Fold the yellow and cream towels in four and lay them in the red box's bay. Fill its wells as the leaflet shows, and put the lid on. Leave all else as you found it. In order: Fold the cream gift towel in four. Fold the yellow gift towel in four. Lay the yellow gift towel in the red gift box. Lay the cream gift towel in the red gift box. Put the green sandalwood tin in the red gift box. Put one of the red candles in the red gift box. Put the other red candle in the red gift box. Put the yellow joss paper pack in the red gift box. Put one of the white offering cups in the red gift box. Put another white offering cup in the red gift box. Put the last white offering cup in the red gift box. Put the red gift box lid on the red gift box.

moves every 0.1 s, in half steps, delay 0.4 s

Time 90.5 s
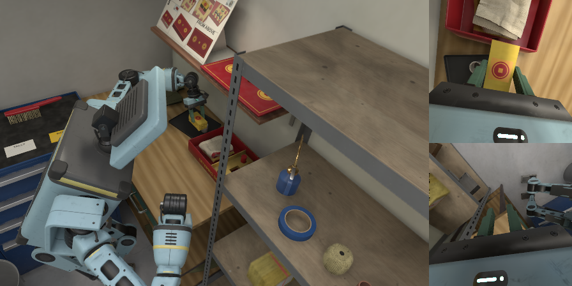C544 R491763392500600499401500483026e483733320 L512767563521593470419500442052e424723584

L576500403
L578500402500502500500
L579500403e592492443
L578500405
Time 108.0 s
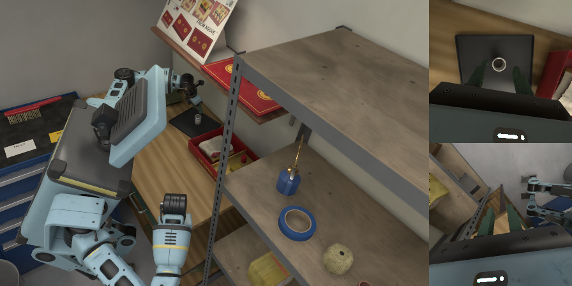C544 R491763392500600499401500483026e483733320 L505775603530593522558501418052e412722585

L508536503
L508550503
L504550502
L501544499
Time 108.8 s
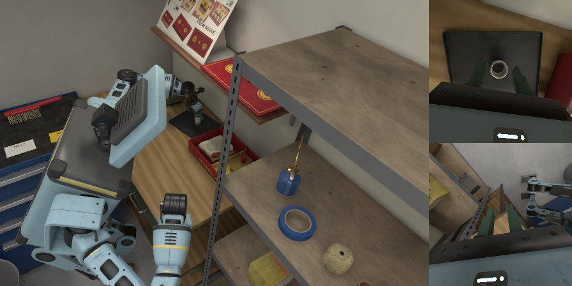C544 R491763392500600499401500483026e483733320 L506787603531593521558500418052e414723584

L500500500500502500496
hold
L500500500500500500496
hold
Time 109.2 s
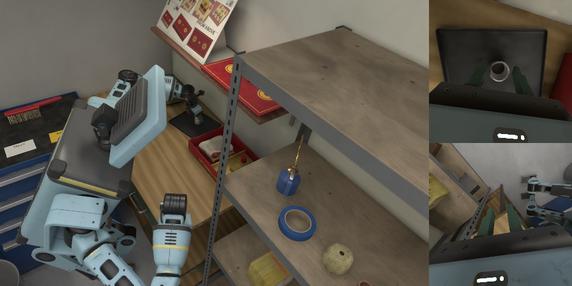C544 R491763392500600499401500483026e483733320 L506790603531593521557500418051e414724584

L499500501500500500496
hold
L500500500500500500496
hold
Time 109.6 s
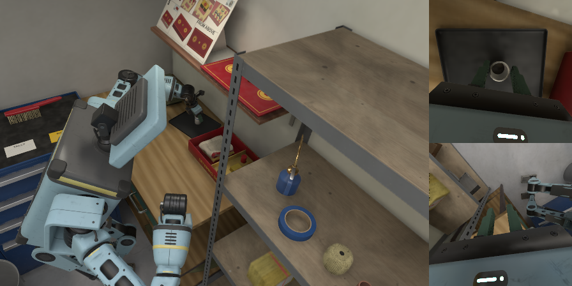C544 R491763392500600499401500483026e483733320 L507790603531593521557500418044e414724584

L501500499500500500496
hold
L500500500
hold
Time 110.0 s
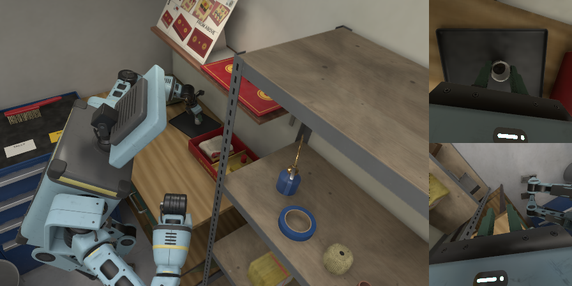C544 R491763392500600499401500483026e483733320 L506790603531593521557500418037e414724584

L500500500500500500506
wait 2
L499476501
L499450501
L501424499
L505410490
L514420459
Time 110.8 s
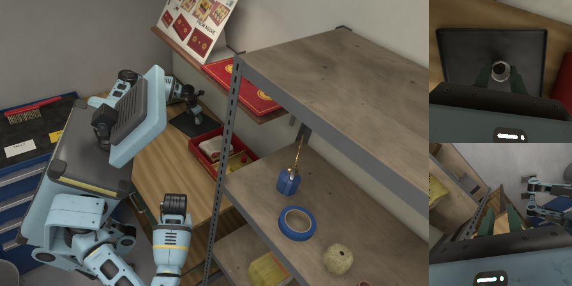C544 R491763392500600499401500483026e483733320 L506789603531593521557500418036e414723584

L526444426
L538472401
L541492389
L541500387e564502492
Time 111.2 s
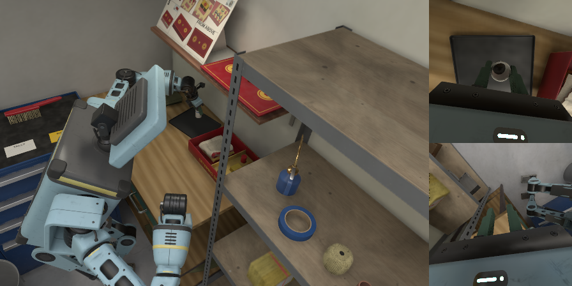C544 R491763392500600499401500483026e483733320 L508771599531593521557499418036e414722585

L540500388
L541498387500500500500
L541502387
L543502385
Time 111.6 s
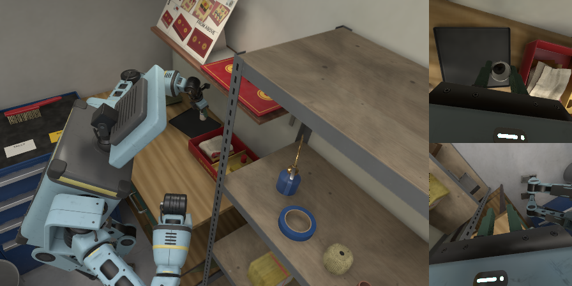C544 R491763392500600499401500483026e483733320 L516767576531593522557500418036e425723583

L543502385e590502462
L541500387
L543498388
L541498387
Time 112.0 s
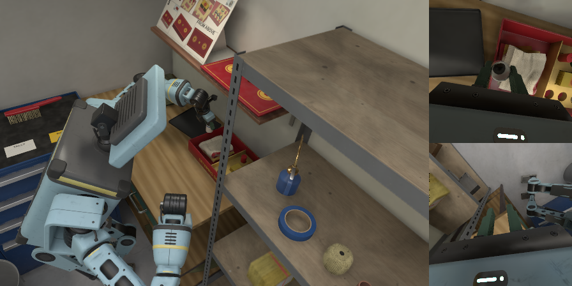C544 R491763392500600499401500483026e483733320 L525767554531593522557500418036e443724578

L541500387
L541500387e580498424
L541502389e574496419
L540508394e565498420
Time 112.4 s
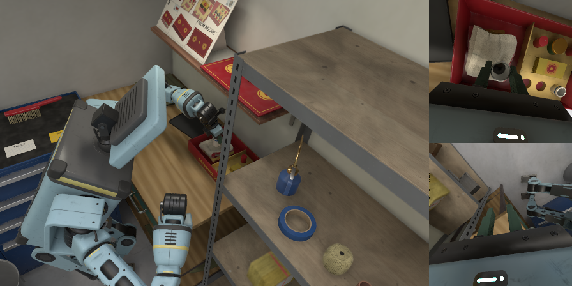C544 R491763392500600499401500483026e483733320 L534767529531593522557500418036e463725567

L535522403e556510420
L524544436e531522449
L511562468
L503560492
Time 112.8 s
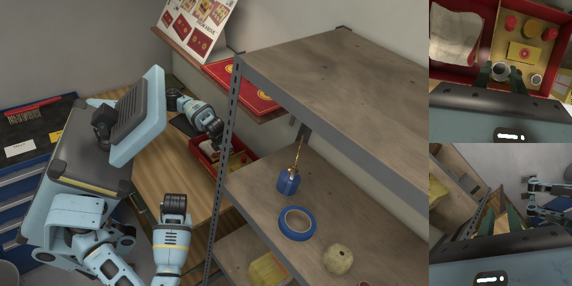C544 R491763392500600499401500483026e483733320 L543767504531593522558500418036e479725549

L501546499
L500526500
hold
hold
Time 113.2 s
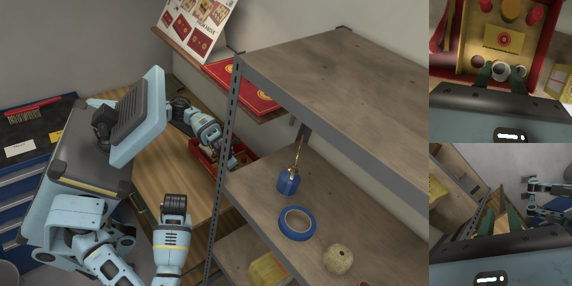C544 R491763392500600499401500483026e483733320 L548779492531592522557500418036e484730541

hold
L499502501
L499506501
L499510501
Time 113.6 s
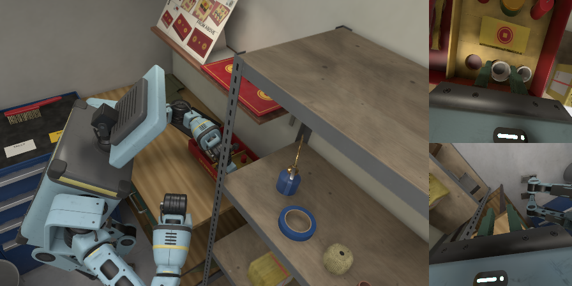C544 R491763392500600499401500483026e483733320 L548783492531593521557500418036e483732541

L499510501
L500512503
L499512501
L500510500
L500510500
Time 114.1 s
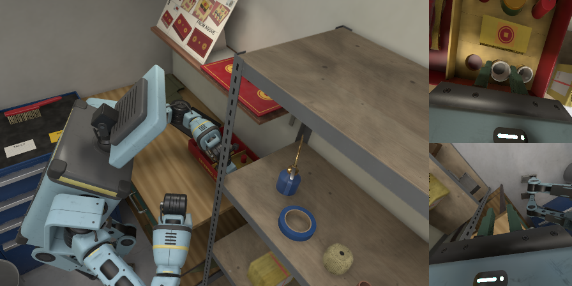C544 R491763392500600499401500483026e483733320 L548784492531592522557500418036e483733541

L500510500
L500510500
L500512500
L500512500
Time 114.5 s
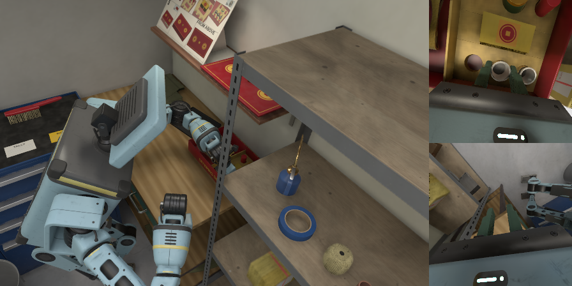C544 R491763392500600499401500483026e483733320 L548787493531593521557500418036e483734541

L500510500
L500510500
L500512500
L500500500
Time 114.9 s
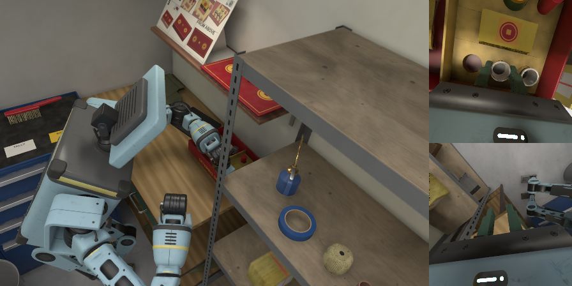C544 R491763392500600499401500483026e483733320 L548789493531593522557500418036e483736541

hold
hold
hold
hold
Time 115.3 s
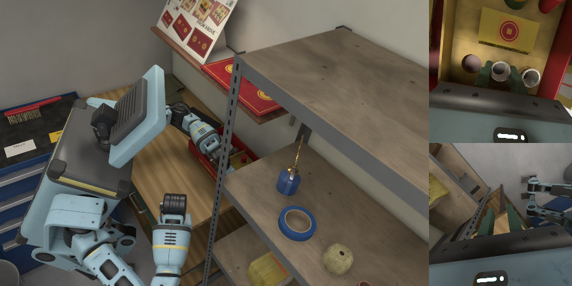C544 R491763392500600499401500483026e483733320 L548790493532592522557500418036e483736541

hold
L500500500500500500510
L500500500500500500509
hold
hold
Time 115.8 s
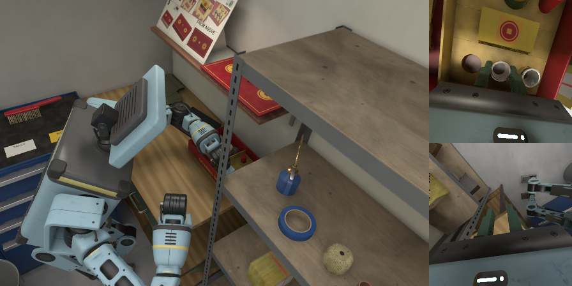C544 R491763392500600499401500483026e483733320 L548790493531592522557500418037e483736541

L500494500
L500472500
L500448500
L497424503
L488414514501500501507
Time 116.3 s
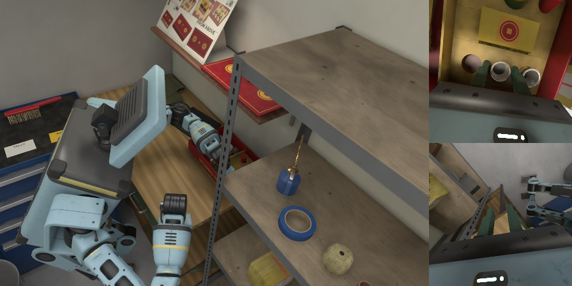C544 R491763392500600499401500483026e483733320 L548789493531593522557500418045e483736541

L469428543
L447454569
L432478586
L428494593
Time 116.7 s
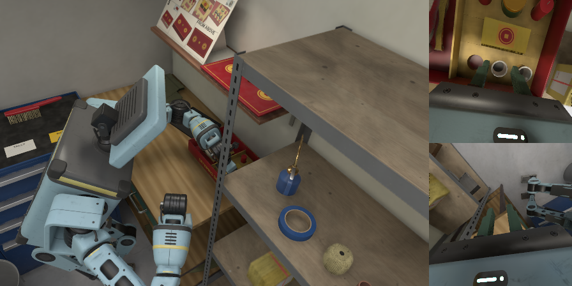C544 R491763392500600499401500483026e483733320 L547774494531592522557500418047e483729543

L427502594e413494585
L427502594
L425500593
L425502593
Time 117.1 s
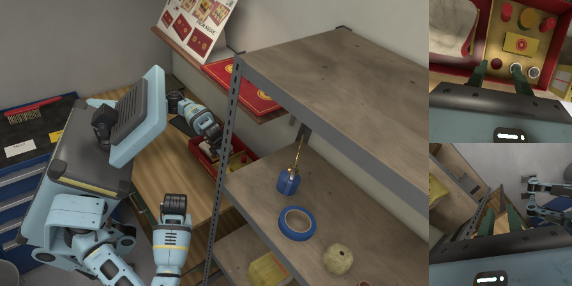C544 R491763392500600500401500483026e483733320 L535767509531592522557500418052e470726560

L428500593
L427500594
L428500593499500501500
L428500593
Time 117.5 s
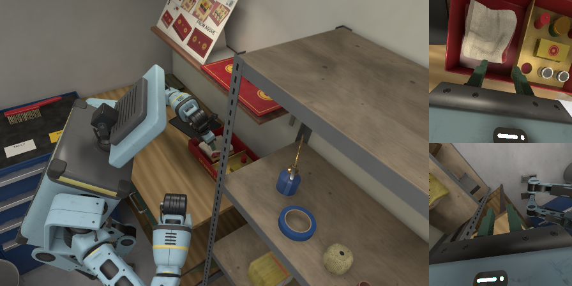C544 R491763392500600500401500483026e483733320 L519768529531592522557500418052e447725576

L427500594
L427498594
L428498593e379484494
L428498593e390490483
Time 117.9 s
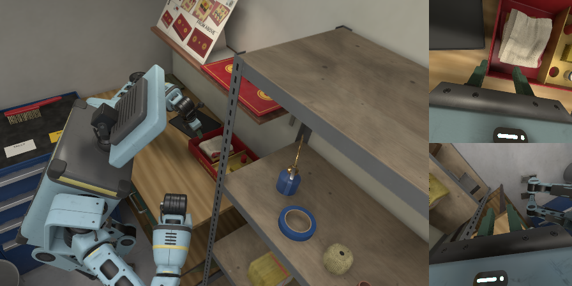C544 R491763392500600500401500483026e483733320 L502768550531593521557500418052e420722584

L427500594e397490476
L425500595e403488470
L427500594e412490468
L428500593e426492468
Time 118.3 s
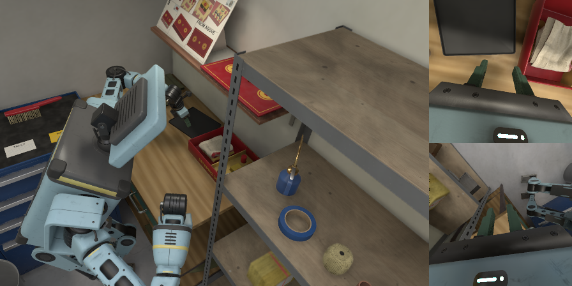C544 R491763392500600500401500483026e483733320 L484767573531593521557500418052e393718583

L429500591e443494471
L431504587e450496473
L438516577e464502479
L453528561
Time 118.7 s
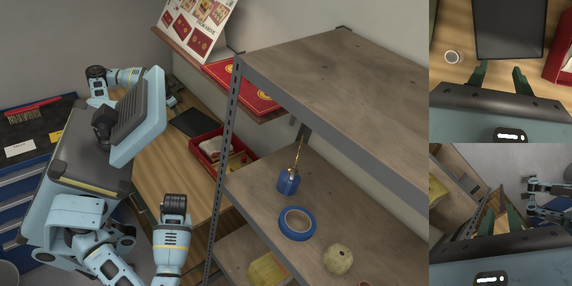C544 R491763392500600499401500483026e483733320 L468767594530593521557500418052e374716576

L476536533
L494534508
L500520500
hold
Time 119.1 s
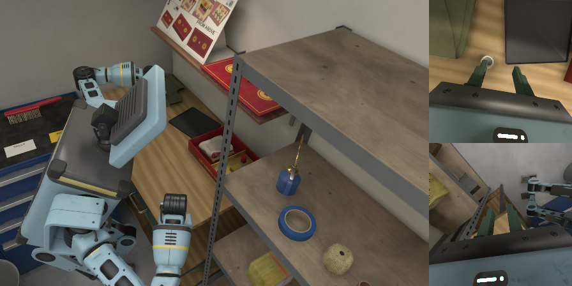C544 R491763392500600499401500483026e483733320 L454771611530593521557500418052e366716571

hold
L504518502501500499500
L507540504
L505552506e508512506
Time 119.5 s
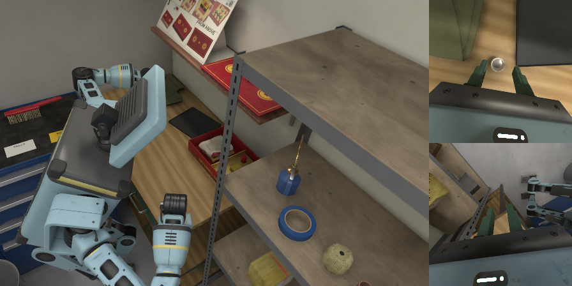C544 R491763392500600499401500483026e483733320 L453776612530593521557500418052e366716571

L503554503
L501548501
L500536500
L499520499
